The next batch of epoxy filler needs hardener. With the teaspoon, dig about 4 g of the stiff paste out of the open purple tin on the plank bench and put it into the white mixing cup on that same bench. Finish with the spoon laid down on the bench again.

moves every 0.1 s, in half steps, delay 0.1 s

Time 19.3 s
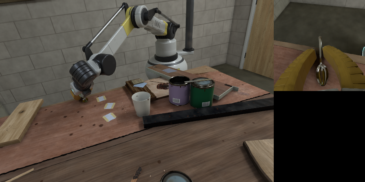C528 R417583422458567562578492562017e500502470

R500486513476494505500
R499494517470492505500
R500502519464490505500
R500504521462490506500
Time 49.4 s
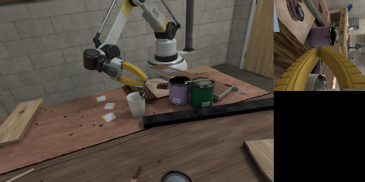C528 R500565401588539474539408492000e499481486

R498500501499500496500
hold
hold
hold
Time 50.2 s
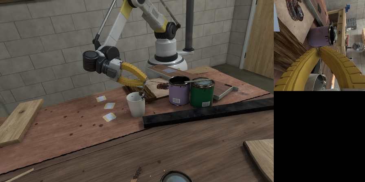C528 R500565401589537474537407492000e498482486

R500498500
R498496501501502497500
hold
R497496499
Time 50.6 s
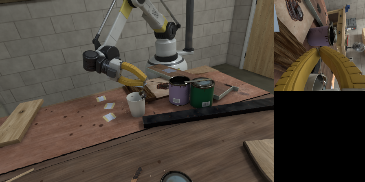C528 R500565401589537473536407491000e498481486

R497496499499500498500
R498496501
R496496501499502498500
R498494501501502502500
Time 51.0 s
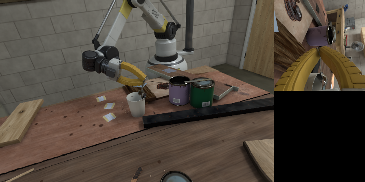C528 R499564401589536473535407491000e498481487

R498492501500502506500
R498490501502500512500
R500488500502500518500
R504492499502500527500
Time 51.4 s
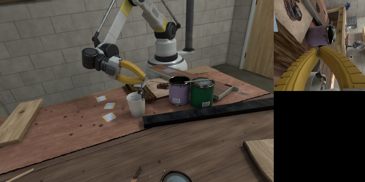C528 R499562401587541473540409490000e500477489

R506494500504500532500
R508496500506500538500
R510498499504498541500
R513500500504498541500
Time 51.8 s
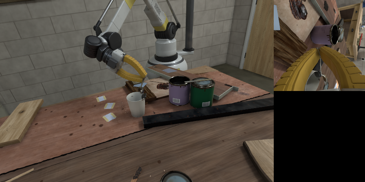C528 R500561401575560474560421488000e508468493

R513500500504498541500
R510500499504498539500
R510500499504498541500
R510502499504500539500
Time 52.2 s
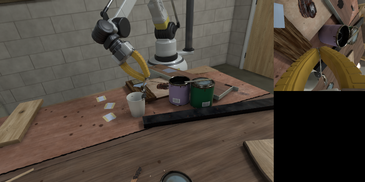C528 R502561401556580478580441488000e518460498

R510504499504500539500
R508508500504498541500
R508512500504498541500
R507514502502498539500
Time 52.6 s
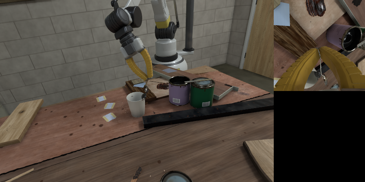C528 R504562401532593481593466487000e527456502

R507514502502498539500
R504514501502498539500
R506516500504498541500
R504516501504498539500
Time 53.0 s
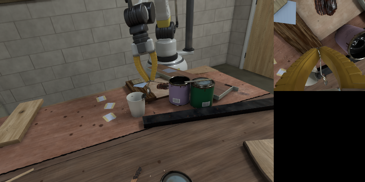C528 R505565401506598483599492488000e533454504

R504516501504498541500
R500518500502498539500
R496522501502498539500
R492526502503498537500
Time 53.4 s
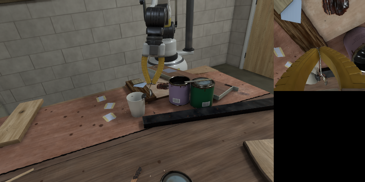C528 R506569401478596484597520490000e538454503

R492526502503498537500
R494518500502500527500
R496510501502500518500
R498506501
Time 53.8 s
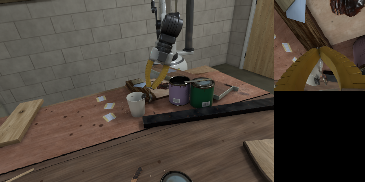C528 R504573401458589485591541491000e541456498

hold
hold
hold
hold
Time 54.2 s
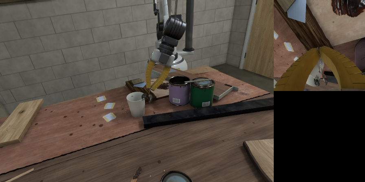C528 R504574402456588486590544491000e541456497

hold
hold
R498498501
R496494501
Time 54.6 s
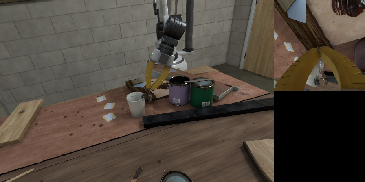C528 R504574402456588486590543491000e541456498

R494490500501502502500
R494488500501504504500
R496488499499504504500
R496488499499502504500
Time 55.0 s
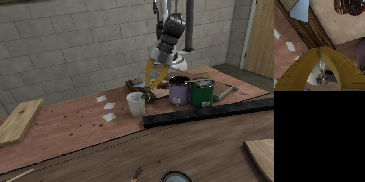C528 R503572402454588487589545490000e541456498

R497488499
R499490498501502502500
R500492500501502504500
R500494500
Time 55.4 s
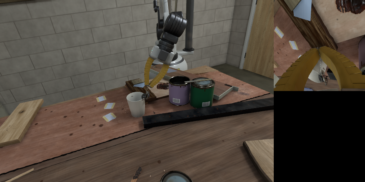C528 R503570401452587487588546489000e542456499

R502494499499500503500
R503496501499500503500
R503496501
R500496500501500504500
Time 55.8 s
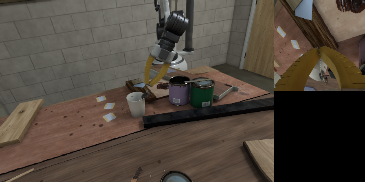C528 R503569402450586487587548489000e542455499

hold
R500496500
R498496501
hold
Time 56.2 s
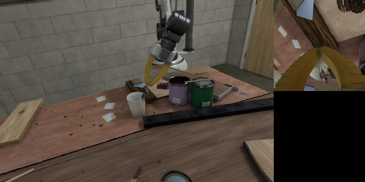C528 R503568401449585488586550489000e542455499

R498498501499500503500
R498498501
R498498501501500502500
R498498501501500502500
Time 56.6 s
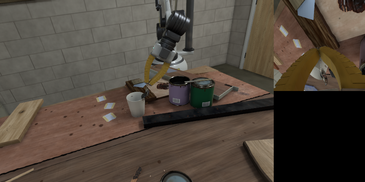C528 R502567402448585487586551489000e542455499

R497498499501500504500
hold
R500498500
R500496500499500503500
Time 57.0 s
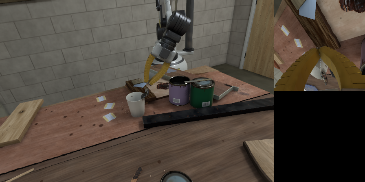C528 R502567401447584488585552489000e543455499

R500496500499500504500
R500498500
hold
hold
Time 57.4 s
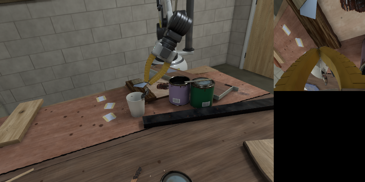C528 R502567401445583488584554489000e543455499

hold
hold
hold
hold
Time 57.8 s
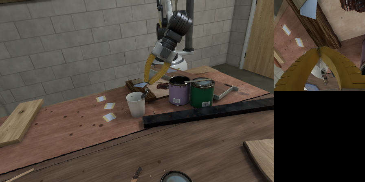C528 R502567401445583488584554489000e543455499

hold
R498498501501500502500
hold
R498496501499500504500
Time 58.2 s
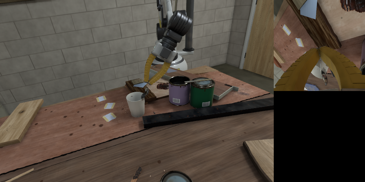C528 R502566402445582488583554489000e543455499

R498494501500498506500
R499494503500498508500
R497494503501498510500
R494496502501498516500
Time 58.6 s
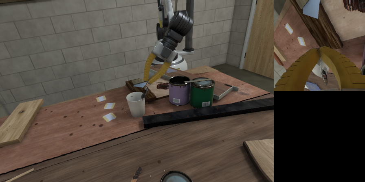C528 R501565402441580487581558490000e544455499

R492498500501498523500
R492502500501498525500
R494504500501498523500
R496504501501498516500
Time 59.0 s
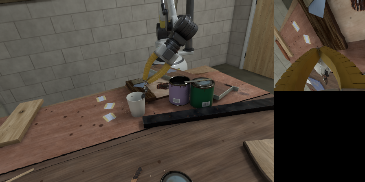C528 R500565402430570487571570492000e546458495

R498504501
R498504501
R500504500501502502500
R500504500
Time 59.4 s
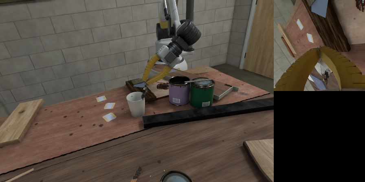C528 R499566402426566487568573492000e546459493

R500506500501500502500
hold
R500504500
R500504500
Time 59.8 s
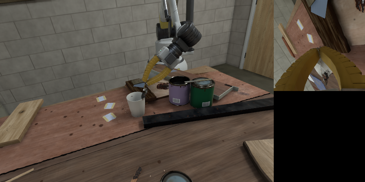C528 R499567402425565487567574492000e546459492

R500506500501500502500
hold
R500504500
hold
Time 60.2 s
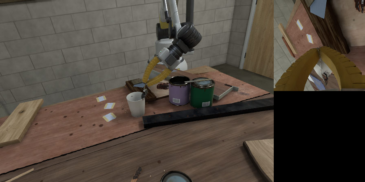C528 R499568402425565487566575493000e547460491

hold
R499500498501500502500
hold
hold
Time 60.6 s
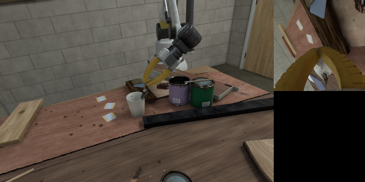C528 R499568402424564487565575493000e547460491

hold
hold
hold
hold
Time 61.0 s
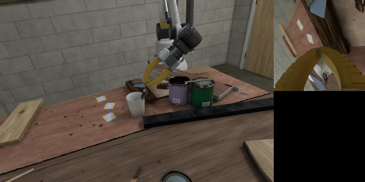C528 R499568402424564487565575493000e547460491

hold
hold
R500500500499500498500
R501500502500500494500
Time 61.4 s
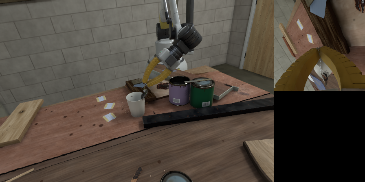C528 R499568402424564487565575493000e547460491

R503500501499500490500
R504498501498500482500
R504498499498500473500
R504496501498500467500
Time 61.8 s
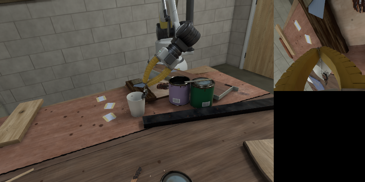C528 R500568402431571487572569492000e545458495

R506496500497500463500
R508496500499500463500
R508496498499502463500
R510496497497502465500
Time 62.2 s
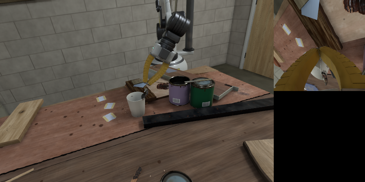C528 R501567402451586487587548491000e541454501

R510496499497502471500
R510498499497502478500
R512500498497502484500
R510502499500502492500
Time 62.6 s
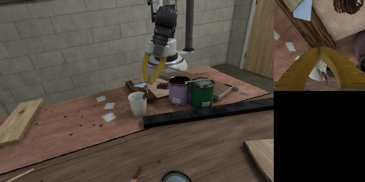C528 R503567402468594486595531489000e539453503

R508506500
R506512498501502502500
R504516499500500508500
R500514500501500510500
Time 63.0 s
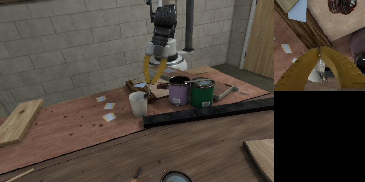C528 R505568401469594486595529488000e539454502

R500510500500500508500
hold
hold
hold
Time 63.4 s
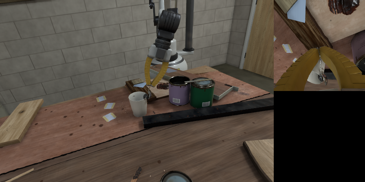C528 R505570401465593487593534488000e540455501

hold
hold
hold
hold
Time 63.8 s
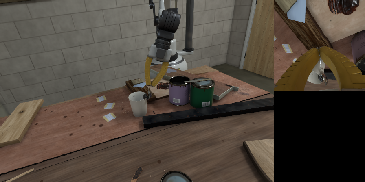C528 R505570401465593487593534488000e540455501

hold
hold
R498500501499500503500
hold
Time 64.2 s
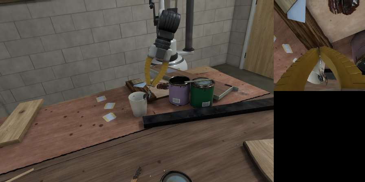C528 R505570401465593487593534488000e540455501

R498500501501500504500
R499498503501500504500
hold
R500496500
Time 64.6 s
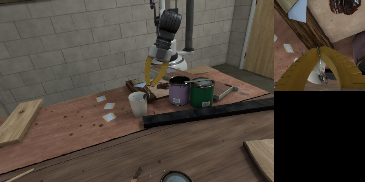C528 R504570402462592487592536488000e540455501

R499496498
R500494500499500498500
R501494502
R500494500499500498500
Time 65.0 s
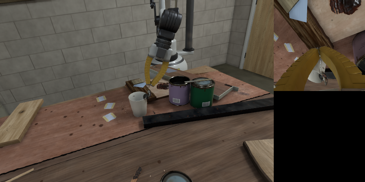C528 R504569402463592486593536488000e540454502

R500496500499500498500
R500496500501500496500
R500494500500500492500
R500494500499500490500
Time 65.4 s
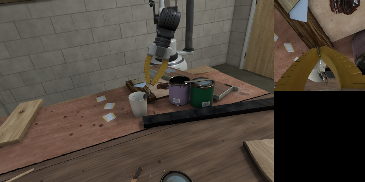C528 R505568402465593487593533488000e540454502

R498496501498500488500
R498498501498500486500
R498498501498500486500
R498498501498500488500
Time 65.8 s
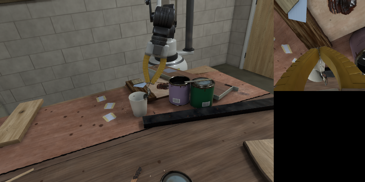C528 R504567402474595486596525488000e538453504

R500498500498500488500
R497500499500500487500
R498498501500500487500
R498500501498500488500
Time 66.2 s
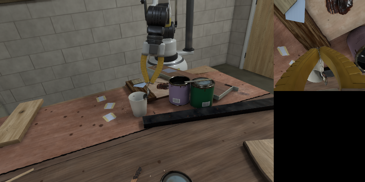C528 R504567402482597485598516488000e537453504

R498498501498500488500
R498498501499500490500
R497498499499500490500
R497500499498500488500
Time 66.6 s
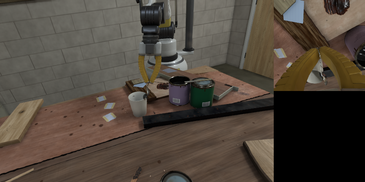C528 R504567402490598485599509488000e535453505

R498500501498500488500
R498500501498500488500
R498498501498500488500
R498498501500500487500
